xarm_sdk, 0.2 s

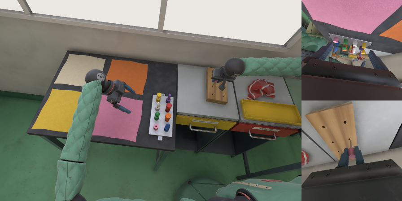R 706 3 952, 33 -10 -94, 31 95 1, 19. L 631 516 964, -22 -67 -70, 95 -31 0, 110. Base. Camera 196 549 1709, 49 -16 -86, -19 -98 7
right.set_servo_cartesian([706.0, 2.6, 951.9, 179.6, 20.4, 161.6])
right.set_gripper_position(147)
left.set_servo_cartesian([631.3, 515.7, 963.5, -179.9, 45.2, 72.0])
left.set_gripper_position(850)
base.move(0.0, 0.0, 0.0)

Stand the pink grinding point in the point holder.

right.set_servo_cartesian([689.6, 35.9, 967.5, 179.8, 20.4, 161.7])
right.set_gripper_position(113)
left.set_servo_cartesian([631.4, 516.1, 963.2, -179.8, 45.2, 72.0])
